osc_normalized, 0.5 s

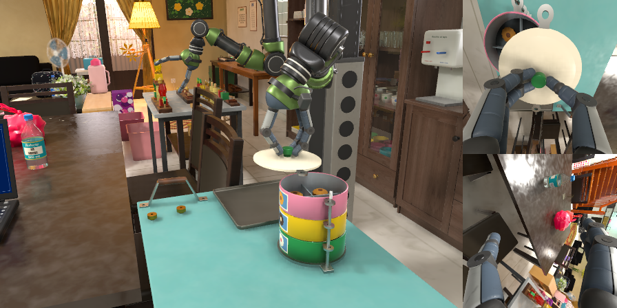R 475 -304 1087, 79 -17 -59, 58 -12 80, 126, tips 0 -75 146, 12 74 147, -12 74 147. L 365 655 1036, 0 0 -100, 100 -7 0, 14, tips 0 16 144, 12 -15 146, -12 -14 146. Base. Camera 696 1388 1288, -26 -91 -31, -96 28 -3

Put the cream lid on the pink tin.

[0.000, 0.003, 0.001, 0.000, 0.000, 0.000, -1.00, 0.000, 0.000, 0.000, 0.000, 0.000, 0.000, 0.000, 0.000, 0.000, -0.172, 0.086, -0.134, -0.001, -0.009, -0.019, 1.00, 0.000, 0.000, 0.000, 0.000, 0.000, 0.000, 0.000, 0.000, 0.000, 0.000, 0.000, 0.000]
